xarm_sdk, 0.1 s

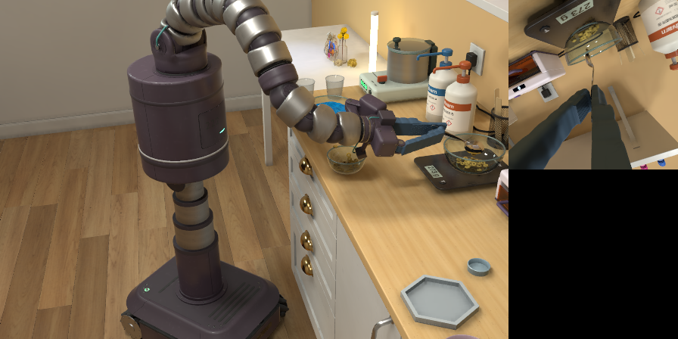R 832 25 152, 69 70 -16, -66 71 27, 3. Camera 1255 -1300 831, -52 69 -50, 82 57 -5
arm.set_servo_cartesian([831.7, 24.6, 151.5, 120.4, 72.0, 164.7])
arm.set_gripper_position(25)

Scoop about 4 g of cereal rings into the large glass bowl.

arm.set_servo_cartesian([835.0, 28.3, 160.3, 191.4, 78.0, 244.5])
arm.set_gripper_position(0)
